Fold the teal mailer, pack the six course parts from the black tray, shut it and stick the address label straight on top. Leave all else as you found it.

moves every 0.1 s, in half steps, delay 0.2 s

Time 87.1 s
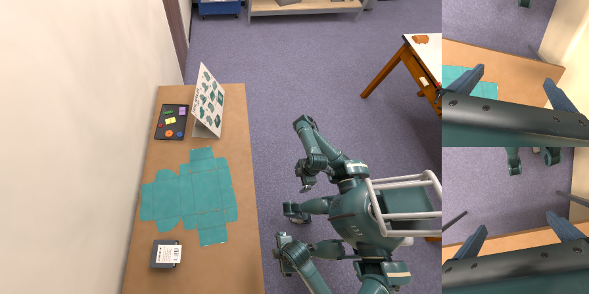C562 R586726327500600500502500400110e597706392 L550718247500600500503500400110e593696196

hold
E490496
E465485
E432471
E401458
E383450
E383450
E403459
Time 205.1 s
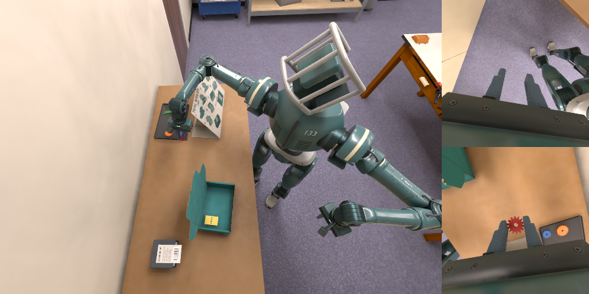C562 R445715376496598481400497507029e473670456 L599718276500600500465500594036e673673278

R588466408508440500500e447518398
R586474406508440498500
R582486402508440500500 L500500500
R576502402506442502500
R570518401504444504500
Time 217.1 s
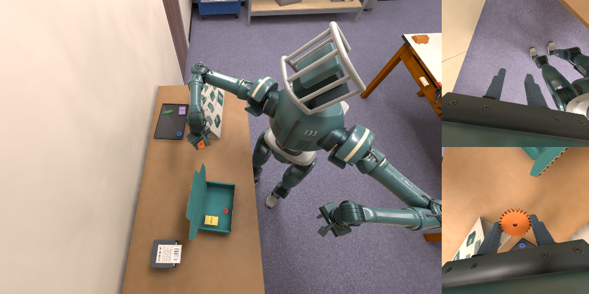C562 R470716367499600500435500424053e463668438 L599718276500600500465500594036e673673278

R564530405500468498500
R554546401498468500500
R549558398498466500500e497518380
R545566398498466500500e507520384
R542570400498468500500
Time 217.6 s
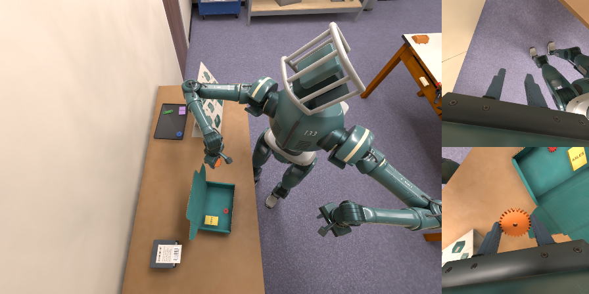C562 R487723341500600500460500408053e458670407 L599718276500600500465500594036e673673278

R536578410498470500500
R529584425498472500500
R520588449498482500500
R511590471
R503594488
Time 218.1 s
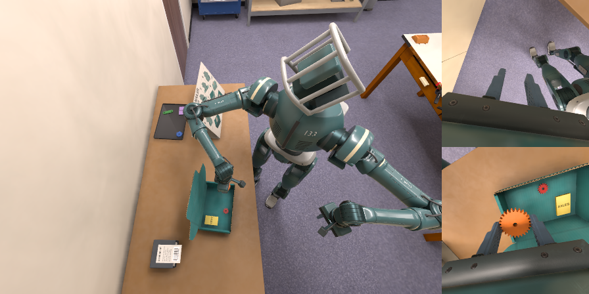C562 R496743318500600501486501401053e463679383 L599718276500600500465500594036e673673278

R500598496
R498596500
R498590502
R500572502
R500548500498500500514
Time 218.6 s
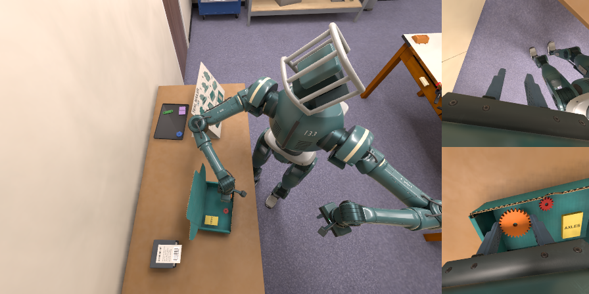C562 R497770316500600500487500401053e467692380 L599718276500600500465500594036e673673278

R500524498498500500510
hold
hold
hold
R498494500
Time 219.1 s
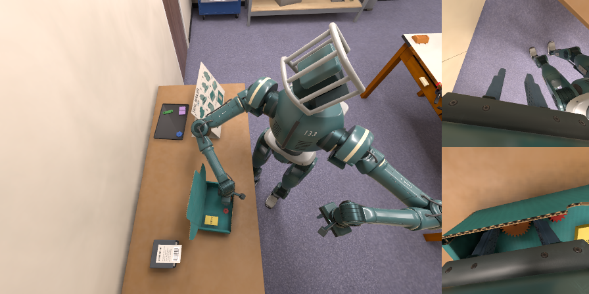C562 R497777316500600500487500401063e468695380 L599718276500600500465500594036e673673278

R500480500
R500438500
R498394502
R496374508e477432517
R495378518502500500493
R488392541
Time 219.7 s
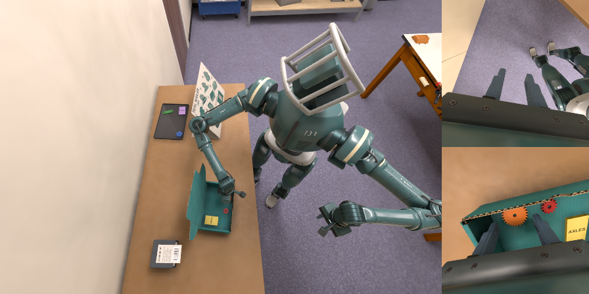C562 R497761316500600499487499401063e465685382 L599718276500600500465500594036e673673278

R481404565
R474416589502498500496
R471426603
R467436608
R461444608
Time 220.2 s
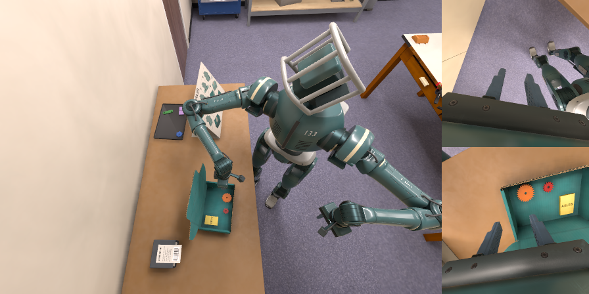C562 R492733334500600500488499401052e458673401 L599718276500600500465500594036e673673278

R453458602
R442472599
R430488593
R418504588500498500500
R408518584
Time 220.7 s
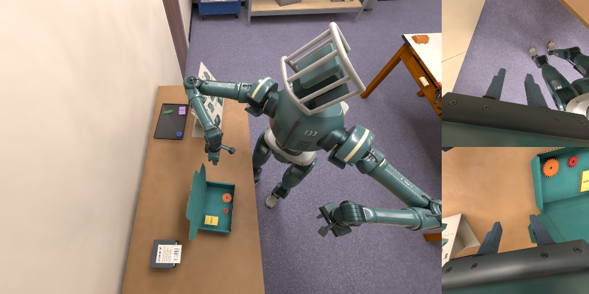C562 R481723359500600500488500401052e461670434 L599718276500600500465500594036e673673278

R402528581
R400534581
R400536581
R406536582502498502500
R408536586
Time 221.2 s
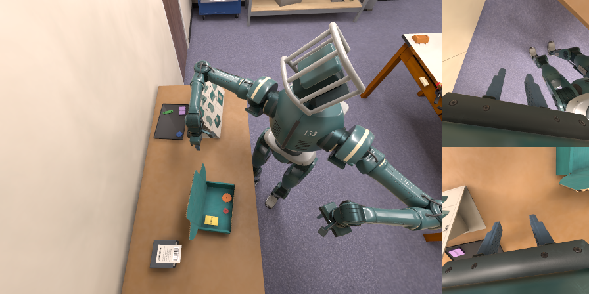C562 R456729381500600499489499401052e472671456 L599718276500600500465500594036e673673278

R412536592
R414538598e521502527
R419538602e519506521 Le500494502
R424540600
R434548585500498502500
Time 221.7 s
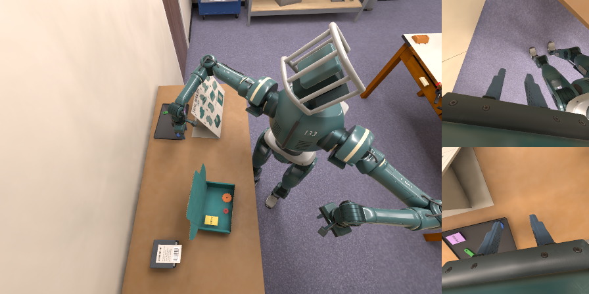C562 R433739405501600500490500401052e479671464 L599718276500600500465500594036e673673278

R451562566
R468574541
R483576523
R494550510
R498518502
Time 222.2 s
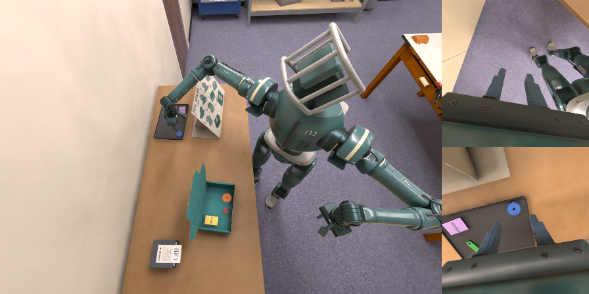C562 R420754423500600500490500400052e477672462 L599718276500600500465500594036e673672278

hold
hold
hold
hold
R496520500500534500500
R490540502500568500500
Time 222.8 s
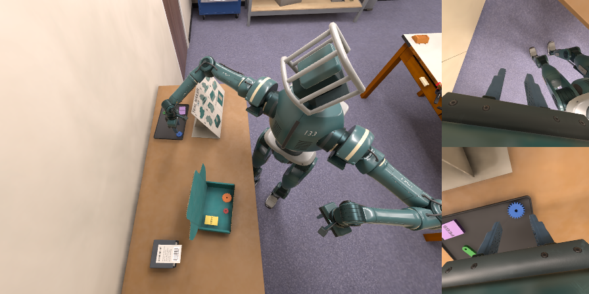C562 R419758424500600500490500400052e476672461 L599718276500600500465500594036e673672278

R490552504500572500500
R492554504500556500500
R496558504500532500500
R498554500
R500540500
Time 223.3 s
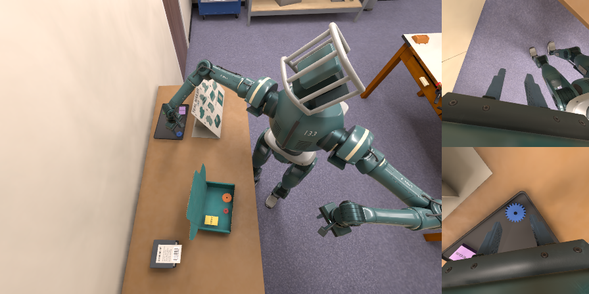C562 R417770424500600500445500416052e472675455 L599718276500600500465500594036e673672278

R500524500500498500493
hold
R502504500500500500493
R500504500500500500493
R500504500500500500493
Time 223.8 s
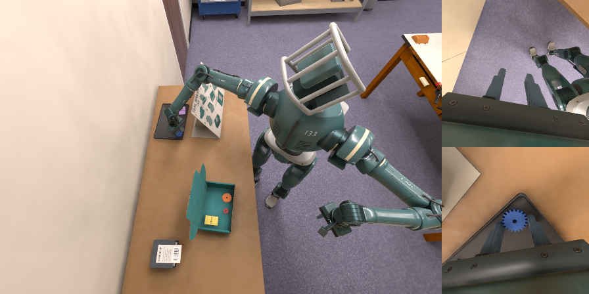C562 R417777424500600500444500417042e470677452 L599718276500600500465500594036e673672278

hold
R500504500500500500493
R500504500500500500504
R500502500
R500500498
R500492498
R500466498
R500438500
R500424500
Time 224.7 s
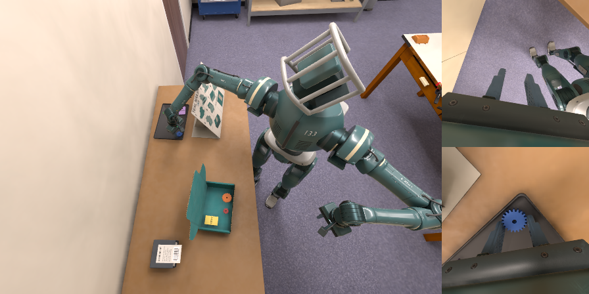C562 R417776424500600500444500417041e471676453 L599718276500600500465500594036e673672278

R498428500
R498454500
hold
hold
hold
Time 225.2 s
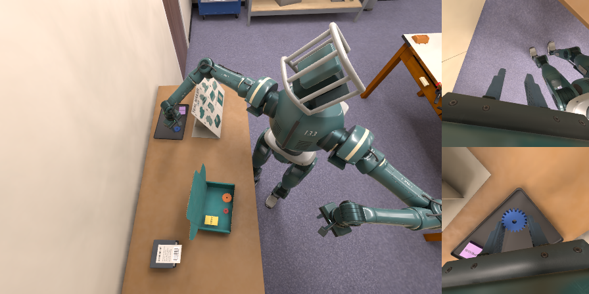C562 R417760424500600500444500417041e475672459 L599718276500600500465500594036e673672278

hold
R506452492
R515404479
R532392457500496500500e525496529 Le500498500
R549410436500492500500
R562428417500490500500
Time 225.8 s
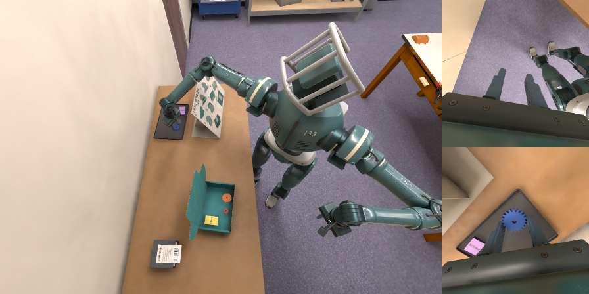C562 R421746420500600500445500417041e479671463 L599718276500600500465500594036e673672278

R572438407500490498500
R579442398500490498500
R579444398500490498500
R579450398500490498500
R579454394498490498500
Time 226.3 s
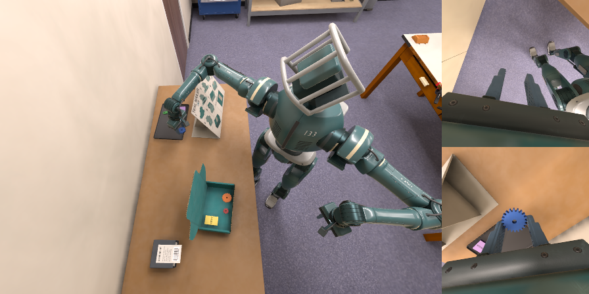C562 R437730399499600500452500413041e476671461 L599718276500600500465500594036e673672278

R579460392498490500500e455494434
R579466394500488500500e452486422 Le500504498
R579472392500488498500
R579474390500490498500
R581476390500490498500
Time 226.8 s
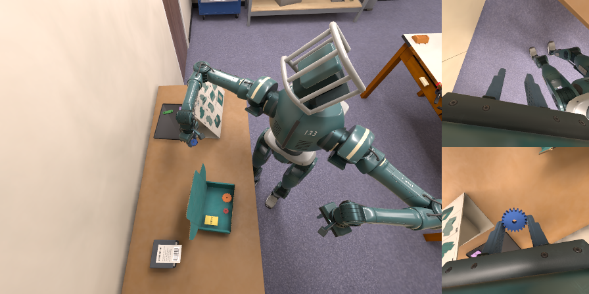C562 R457719371499600500460500408041e465669443 L599718276500600500465500594036e673673278

R579480390498490500500e471484381
R573488391498490500500e480484379
R567498389498490500500e492486372
R559514389500490500500
R551528388500490500500
